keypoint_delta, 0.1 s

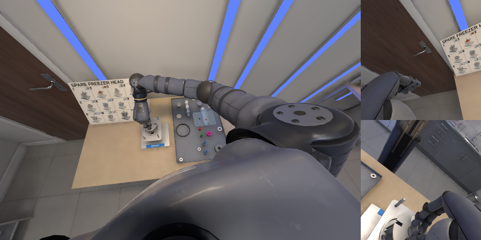R -173 588 291, -4 100 -2, 7 -1 -100, 4, tips 15 37 124, 24 56 125, 6 55 125, -10 43 56, -22 42 51. L -568 256 39, 0 100 0, 48 0 -88, 96, tips 15 12 123, 21 -106 124, 4 -106 125, -13 -107 122, -28 -104 102. Base. Head -29 62. Camera 792, 0 89 46, 100 0 0

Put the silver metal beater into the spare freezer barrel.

R500498500500501495499501504t502517493i497488495m500496498r500500500l500500500 L500500500 B500500500
